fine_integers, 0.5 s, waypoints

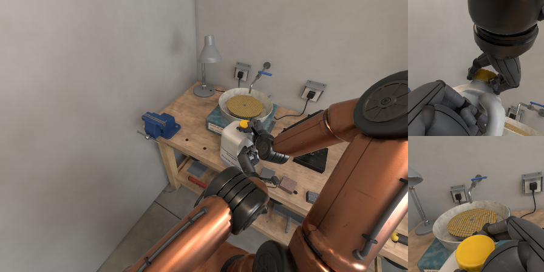R 512 -288 254, 73 48 -49, 55 -84 0, 27, tips 14 16 104, 20 57 105, 6 55 105, -9 38 49. L 431 -313 198, 70 -71 -8, -67 -61 -42, 0, tips 18 -37 68, 14 -44 106, 5 -36 63, -8 -34 55. Camera 57 -19 745, 65 -16 -74, -23 -97 0
51151,-28838,25359,-23834,-7108,-13926,2728,1379,1620,10359,1981,5718,10455,596,5499,10517,-895,3823,4915,43123,-31319,19775,17571,-12428,19465,0,1819,-3684,6787,1381,-4391,10562,475,-3640,6283,-838,-3392,5526

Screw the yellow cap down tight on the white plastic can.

51219,-29115,24893,-27439,1100,-15951,1159,1601,5090,9083,1753,3942,9876,447,4055,9682,-881,3746,4922,43361,-31657,19827,17538,-12438,19457,0,1860,-3721,6797,1405,-3844,10431,474,-3640,6274,-840,-3393,5517
